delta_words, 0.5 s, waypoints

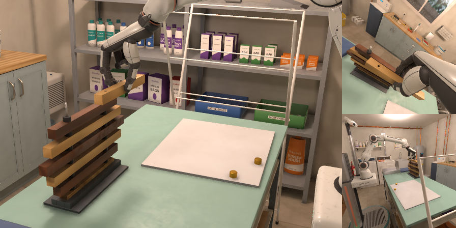R -140 349 1192, 0 100 -1, -93 1 37, 20, tips 22 46 177, 34 86 178, 9 87 178, -14 61 79, -31 59 73. Base. Camera 664, 1 34 94, 100 -2 0

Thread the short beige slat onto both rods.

R left 114 up 62 near 43 tipleft 1 close 15t503532488i497485495m499482492r500500500l501500500 B500500500
